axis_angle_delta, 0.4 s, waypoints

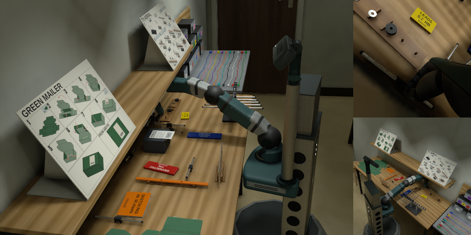R 737 -35 22, 59 12 -80, -78 -16 -60, 0, tips 15 37 124, 16 56 125, 6 43 72. Base. Camera -281 1673 1025, 40 -80 -45, -91 -42 -7

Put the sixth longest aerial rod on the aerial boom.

position: -0.2 -0.6 2.0; rotation: -0.04 -1.00 0.00 15.0; thumb: 0.1 1.0 -0.3; index: 0.1 -0.7 -0.3; middle: 0.0 0.0 -0.4
base: 0.0 0.0 0.0
